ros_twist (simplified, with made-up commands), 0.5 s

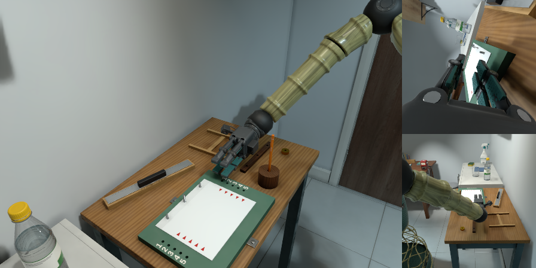R 704 103 846, -6 99 -14, 1 -14 -99, 28. Base. Camera 308 639 1375, 56 -63 -53, -76 -64 -4

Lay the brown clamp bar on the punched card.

twist: {linear: {x: -0.005, y: -0.070, z: 0.047}, angular: {x: -0.43, y: -0.51, z: 0.12}}
gripper: {position: 0.030}
cmd_vel: {linear: {x: 0.000, y: 0.000}, angular: {z: 0.000}}
